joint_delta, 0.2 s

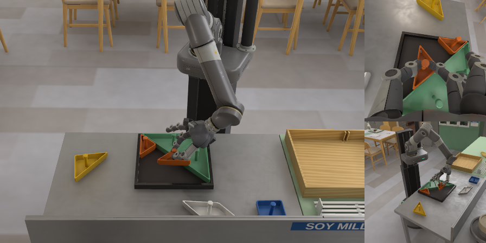R joints -4 48 34 113 127 -86 86, 549 84 104, 28 -64 -71, -88 -46 7, 11, tips 0 -19 176, 30 103 172, 0 15 178, -30 103 172. Torso joints 845. Base. Camera 1762 596 1301, -73 -29 -62, -40 92 3

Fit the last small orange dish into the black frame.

R497503497508482507509489t500504498i500501500m500493497 B500500500
